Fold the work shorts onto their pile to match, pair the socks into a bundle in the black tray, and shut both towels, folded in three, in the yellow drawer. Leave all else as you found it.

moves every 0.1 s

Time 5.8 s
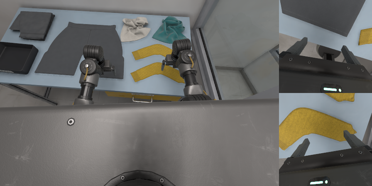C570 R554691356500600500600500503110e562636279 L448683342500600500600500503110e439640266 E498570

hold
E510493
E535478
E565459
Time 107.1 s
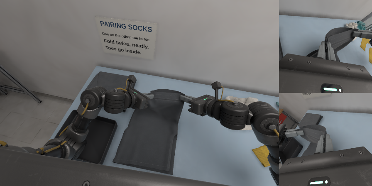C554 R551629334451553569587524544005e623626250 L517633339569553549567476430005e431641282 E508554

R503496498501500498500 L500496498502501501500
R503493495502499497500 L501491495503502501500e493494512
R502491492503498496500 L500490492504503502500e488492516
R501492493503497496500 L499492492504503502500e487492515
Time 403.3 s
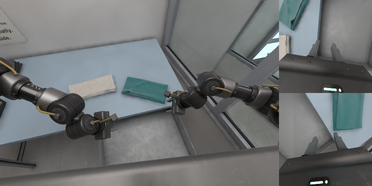C556 R542666333472591529512473596051e622600300 L472658305536586536512534407037e391574307 E494556

B526500486
B512500495
hold
hold
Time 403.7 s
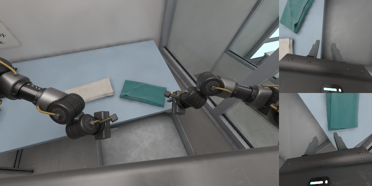C556 R542666334472591530512473595051e622600302 L472657305536586536512534407037e392574311 E494556

hold
hold
hold
hold
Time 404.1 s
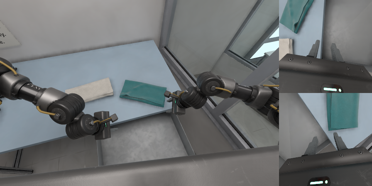C556 R542666333472591529512473596051e622600301 L472658305536586536512534407037e392574310 E494556

hold
hold
hold
hold
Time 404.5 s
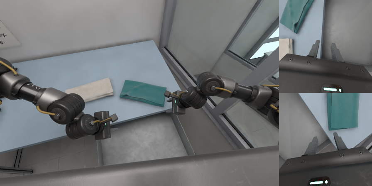C556 R542666334472591530512473595051e622600302 L472657305536586536512534407037e392574311 E494556

R499500500 L500500507500501500500
R497500499 L499500513500502500503
R496500499 L499500518500502500500
R495500500500501500500 L499500518500502500500
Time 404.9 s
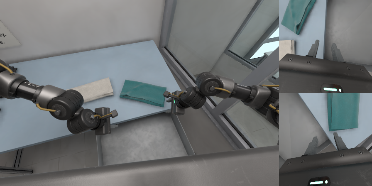C556 R541666333472591530512473595051e621601303 L472658311537586535510534407040e390573310 E494556

R495500500 L499500520500503500500
R495500500 L499500522500503500500
R495500501500501500500 L499501524499504500500
R494501502 L500501525499504500500
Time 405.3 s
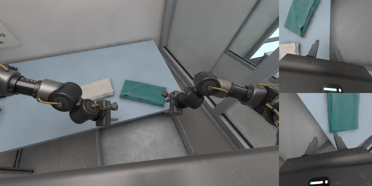C556 R539666334472591530514473595051e619601304 L472658320538586533505533406040e387571309 E494556

R493501502499501500500 L500501527499504501500e503490504
R493501503499501500500 L501502528499504501503e505491505
R493501505 L502503530499504501500e507494505
R493502506499502500500 L503504531498505501505e509495506
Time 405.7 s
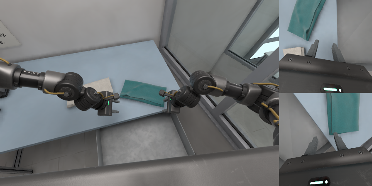C556 R536666335473592529515474595051e616602306 L472659331539587529499532405045e389568310 E494556

R491502506 L503505532498505501500e513494508
R492503507499502500500 L503506532498506501500e516495509
R492504509499502500500 L505506532498506502500e517498509
R492504511499502500500 L506507532497506502504e521500510
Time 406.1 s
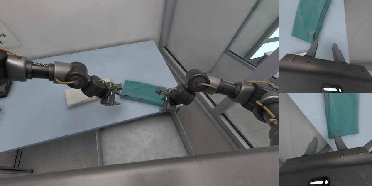C556 R532668338474592529518475595051e612603308 L474662344539589523491529405049e395566313 E494556

R492504512499502500500 L508508530497505502500
R492505512498503500503 L508510529497505503500
R494506513498503500500 L509512525497506503500
R494506514497503501500 L510514523496506503504
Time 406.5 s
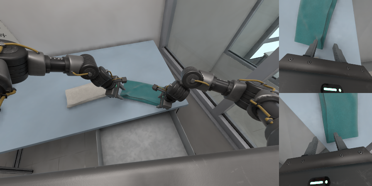C556 R530670344475593527521478595054e607604310 L478666356538591515482523405053e406568318 E494556

R495508515497502501500 L510516518496505503500
R495509514497502501500 L510518515497504503500
R496511511498502501500 L508519510498503503500
R497512508 L505519507498501502500
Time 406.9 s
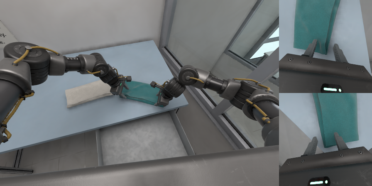C556 R528674349474593524524482595054e604605312 L481674361535593509476518405053e418572320 E494556

R499515504499501500500 L502519504
R499516502 L500519502
R500517500 L500518500
R500516500 L500515500
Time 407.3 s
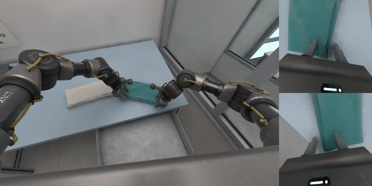C556 R527681350474594523525483595054e602608310 L482681362534594508476517404053e423578320 E494556

R500510500 L500509500
R500504500
L500500500
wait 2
L500500500
R500501500 L501501500
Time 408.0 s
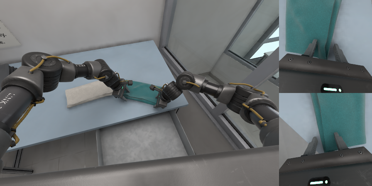C556 R527683350474594524525483595054e602609309 L482683362534594508476517404053e424580319 E494556

R500502500 L501502500
R499503500 L501503500
R499503501 L501503500
L501503500
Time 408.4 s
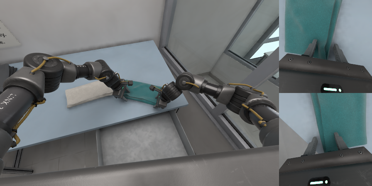C556 R527684350474594524525483595054e602610309 L482684362534594508476517404053e424581319 E494556

R500502501 L501503500
R499502500 L501503500
R499503500
R499503501
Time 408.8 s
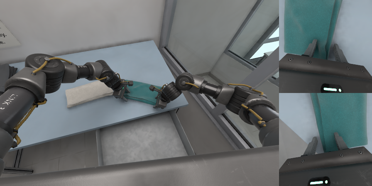C556 R527684350474594524525483595054e602610310 L482684363534594508476517405053e425581319 E494556

R500503502500500500493 L501502501500500500494
R500502503 L502502503
R501501506500500500489 L502502504500500500486
R501501506 L502501505
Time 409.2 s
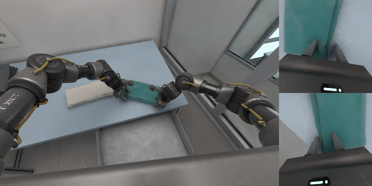C556 R527684351474594524525483595041e601610310 L482684363534594508476517404054e426581320 E494556

R501501505500500500492 L502501506500500500478
R501501505 L502501507
R501501504500500500492 L502500505501500500470
R501501505 L501500504
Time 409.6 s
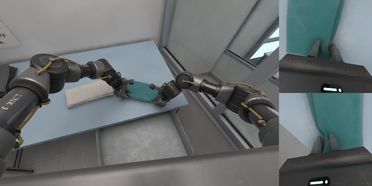C556 R527684353474594524525483595023e601609310 L483684365534594508475517405028e428582320 E494556

R501502504500500500492 L501500504500500500490
R501501504 L501501505500500500490
R501502504499500500493 L501502505500500500490
R501502505 L501502505
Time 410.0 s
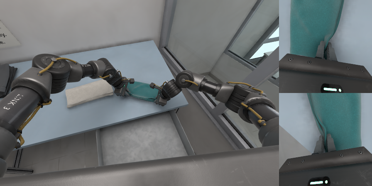C556 R528684355474594524525483595012e601609311 L484684367534594508475518405010e430582320 E494556

R501502504500500500494 L500502503500500500495
R501502502500500500494 L500502502500500500495
hold
R500503501
L500503501
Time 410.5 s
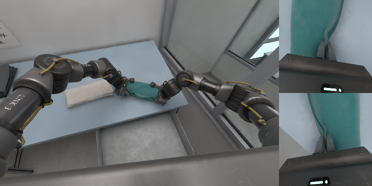C556 R528684356474593524525483595009e601609311 L484684368534594508475518405008e431582320 E494556

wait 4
L500503501
hold
hold
R501498504501499499500 L500498504501500500500
R501493508503499499500 L500493507503500500500
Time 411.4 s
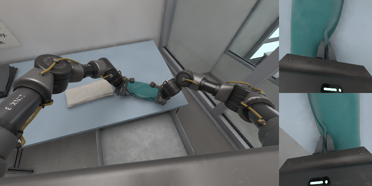C556 R528684356474593524525482595008e600609311 L484684368534594509475518405008e431582320 E494556

R501489511504499498500 L500489509504499499500
R501487510504499498500 L501486508504499499500
R500484509504499499500 L501484507504499499500
R501482509505498499500 L500482506505498499500
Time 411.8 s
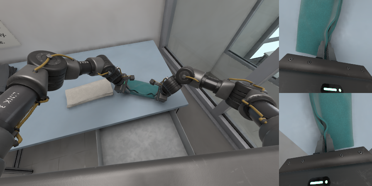C556 R528679360476593529523477595008e601606312 L485679371535593514477523406007e428579320 E494556

R502480509506498499500 L501481504506498499500
R503480507506497498500 L501480502506497499500
R503479505506496498500 L501479500506497498500
R504477505506495499500 L501477499507496498500
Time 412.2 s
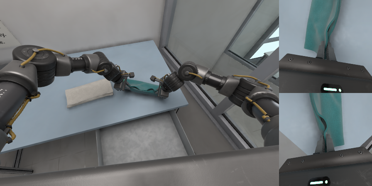C556 R529671363476591535518469593007e603603314 L485670372536591523481531407007e421574320 E494556

R504477503506495499500 L502476495506495499500
R504478502506494499500 L502477493506494499500e486485500
R503478502506493499500 L503477491506493499500
R503479502505492500500 L503480490505492499500
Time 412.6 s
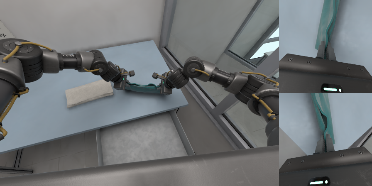C556 R531661364474588541510461591007e607599314 L485661369535588534489539409007e414568320 E494556

R503481501504493500500 L503481490504492499500
R502482500504493500500 L502483489504493500500
R502484499503493500500 L503484488503494500500
R502486498502493500500 L503486488502494500500
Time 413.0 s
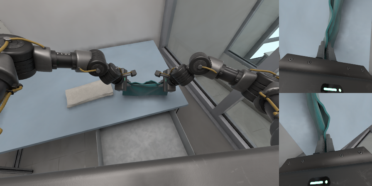C556 R532654364470585542501456590007e611595314 L487654365532585541498544410007e412565320 E494556

R502487498502493500500 L502488488502493500500
R501489498502494500500 L501490488502493500500
R501490498502494500500 L501490488502494500500
R501492497501495500500 L502491489501495500500
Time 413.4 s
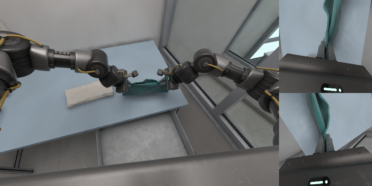C556 R532649363466584542493454588007e614593313 L487649360528584546506546412007e412563320 E494556

R501495498
hold
R500500500500499500500 L499500500
L499500499500499500500
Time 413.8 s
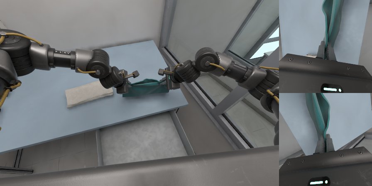C556 R533648363465584541491453588007e615592313 L488648358527584547508547412007e412562321 E494556

hold
hold
hold
L500500500
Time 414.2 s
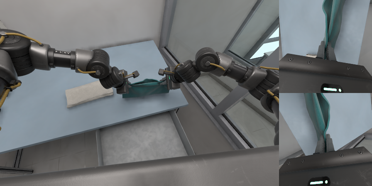C556 R533648363465584541491453588007e615592313 L488648358526584547509547412007e413562321 E494556

hold
hold
hold
hold
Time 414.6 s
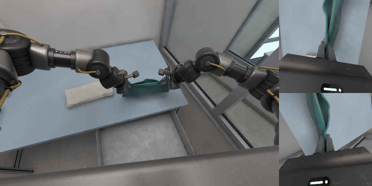C556 R533648363465584541491453588007e615592313 L488648358526584547509547412007e413562321 E494556

hold
hold
hold
hold
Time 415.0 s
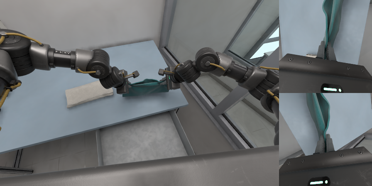C556 R533648363465584541491453588007e615592313 L488648358526584547509547412007e413562321 E494556

hold
B493500504
B479500511
B463499520
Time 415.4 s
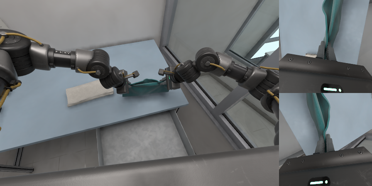C557 R533649362465584540491454588007e615592310 L488649357526585547509546412007e413562318 E494556

R499495494 B452499528
R498495492 B444498532
L499497495 B440498533
B442498532
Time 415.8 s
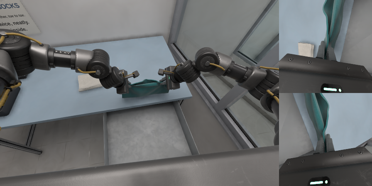C556 R532648363465584541491453588007e615592314 L488648359526584547509547412007e413562321 E494556

B451499526
B463499520
B477499512
R501501502
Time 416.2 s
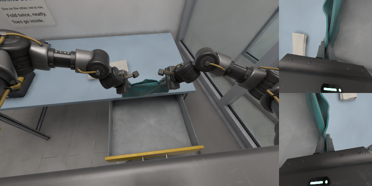C556 R532648363465584541491453588007e615592314 L487648359526584548509547412007e412562322 E494556

L500501503
hold
hold
R500498498
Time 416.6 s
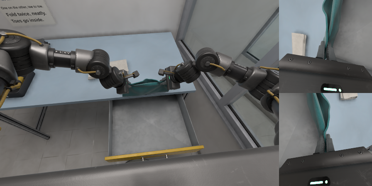C556 R533649362465584541491454588007e615592312 L488648358526584547509546412007e413562320 E494556

hold
hold
L500501501
hold
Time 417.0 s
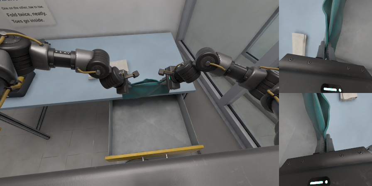C556 R533648363465584541491453588007e615592313 L488648358526584547509547412007e413562321 E494556

hold
B500500500
hold
hold
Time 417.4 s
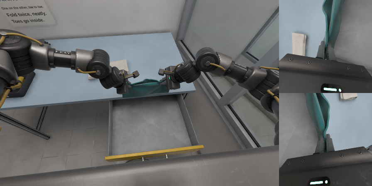C556 R533648363465584541491453588007e615592313 L488648358526584547509547412007e413562321 E494556

hold
hold
hold
hold
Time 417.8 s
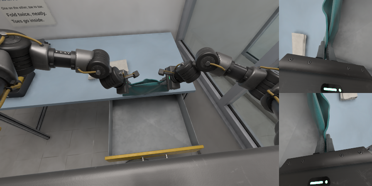C556 R533648363465584541491453588007e615592313 L488648358526584547509547412007e413562320 E494556

hold
hold
hold
hold
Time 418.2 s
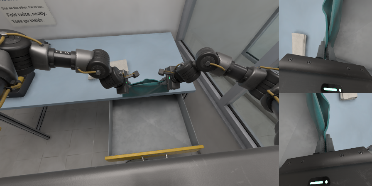C556 R533648363465584541491453588007e615592313 L488648358526584547509547412007e413562321 E494556

hold
hold
hold
hold
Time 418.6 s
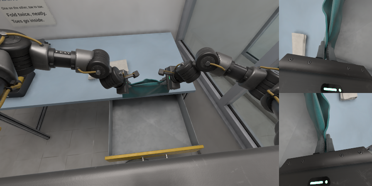C556 R533648363465584541491453588007e615592313 L488648358526584547509547412007e413562321 E494556

hold
hold
R501504496 L501504495
R502508491500500499500 L502508491500499500500
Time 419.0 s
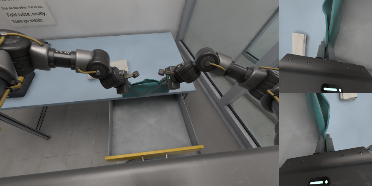C556 R533649362465584541491453588007e615593313 L488649358526584547509547412007e413563320 E494556

R503511489 L502511489499499501500
R502511490499501499500 L502511490
R502513491 L502513491
R502514493 L502514493499499500500
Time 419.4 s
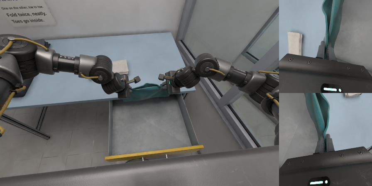C556 R534653359466585540491454589007e616595311 L489653354525585547509546412007e414566321 E494556

R502516495499500499500 L502515495
R502516497 L502516496499499501500
R502517498499500499500 L502518497
R502518498 L502518499499500500500e506510499
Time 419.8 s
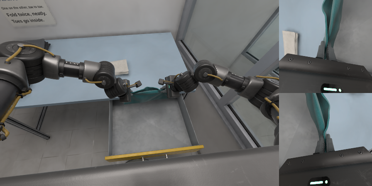C556 R534659357467586540491455589007e616599308 L489659352524586546509545411007e416571320 E494556

R502519498499500499500 L502519498499500500500
R502520498 L501519499499499500500
R502520499499500499500 L501520498499499500500
R502522498 L501522499
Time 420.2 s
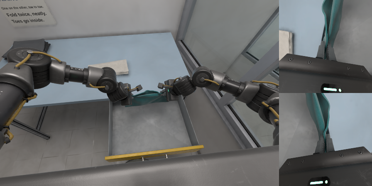C556 R535667356468586539491457590007e616602306 L490667352523586545510544411007e418576319 E494556

R501522499 L502522499499500500500
R501522499499500500500 L501522499
R501522500 L501523499499500500500
R501523500499500500500 L500523500499500500500e506513497
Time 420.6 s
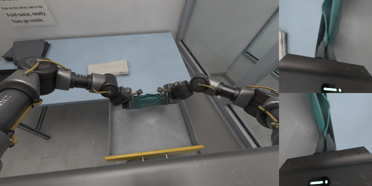C556 R536677356468587537491458590007e615607303 L491677352523587543509542410007e420583318 E494556

R501524499 L500524499e507513497
R501524499 L501523500499499499500
R501524497499500500500 L501524497
R501523495 L501523495
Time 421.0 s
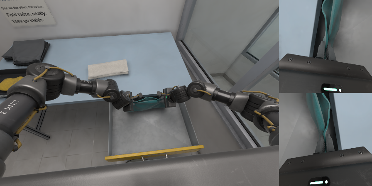C556 R536687356468588536491459591007e613611301 L491687351523588542510541409007e423589316 E494556

R502519488 L501520488500500500500
R502515482 L502515483
R503512478e506504490 L502512478
R503512478 L502511478
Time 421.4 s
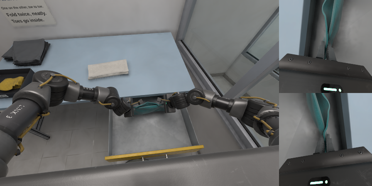C556 R537693351468588536491459591007e614614297 L492694346523588542510541409007e423595313 E494556

R502512479 L502513478e502509495
R501513480 L502513480
R502513481501500500500 L502513481
R503514481 L502513481501500500500
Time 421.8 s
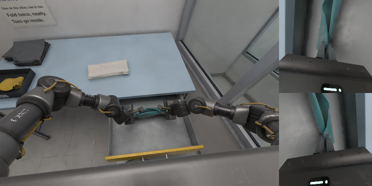C556 R538700342468588536491459591007e616616292 L493700337523588542510541409007e424599311 E494556

R502512482502500500500 L502512482
R502512483 L502512481502500500500e500516491
R502512483502500500500 L502512484e497518488
R502512484 L501513484501500500500e498517489
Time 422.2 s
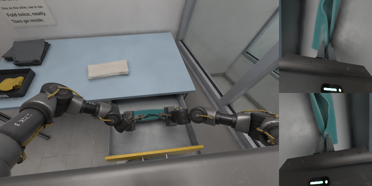C556 R539705335468587538491457590007e618619286 L494705330523587544509543410007e424605308 E494556

R501512484 L501512486501500500500e501513491
R501512485501500500500 L501512486502500500500e503511493
R502512487 L502511486e500514490
R502512487501500500500 L501511486e497516487
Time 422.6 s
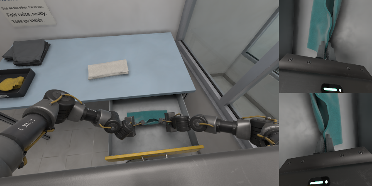C556 R539710328468586539491456589007e618622282 L494710324523586546509545411007e424611304 E494556

R501511488502500500500 L501511488501500500500e499514488
R501511488 L500511489e502511491
R501511488 L502511488501500500500e501513490
R502510489501500500500 L501511489e499515487
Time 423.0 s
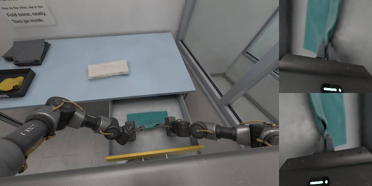C556 R540714324468585541491454588007e618624279 L495714320523585547509546412007e424616300 E494556

R501511489 L501511490501499500500e500513488
R501510491501500500500 L500510490
R500507493 L501506493501500500500
hold
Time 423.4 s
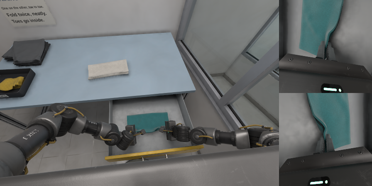C556 R540718320468585542491453588007e617626276 L495718315523585548509547412007e425620296 E494556

hold
hold
hold
R500497498499499500529 L500498497498500500528
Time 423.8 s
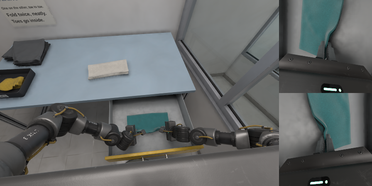C556 R540718320468585542491453588007e617626276 L495718315523585548509547412007e425620296 E494556

R501495497497499500500 L500496495496500499500
R501496498 L500497496
hold
hold
